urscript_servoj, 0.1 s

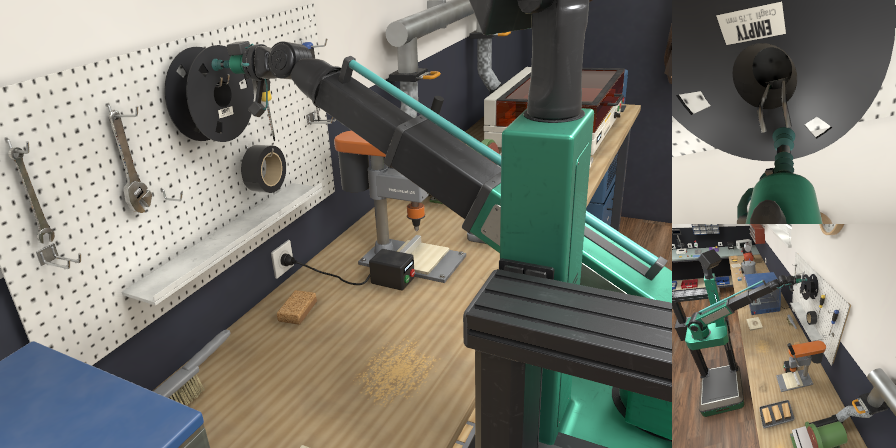R joints -81 115 156 159 19 -30 -17, 162 903 656, 0 100 -5, -100 0 0, 40. Torso joints 685. Camera -778 -4 880, 74 51 -43, 53 -84 -10
servoj([-1.4138, 2.0146, 0.156, 0.159, 0.3249, -0.5192, -0.2954])
rq_move(0)
set_torso([0.685])

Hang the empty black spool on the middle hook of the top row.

servoj([-1.4125, 2.0188, 0.154, 0.156, 0.3246, -0.5234, -0.2946])
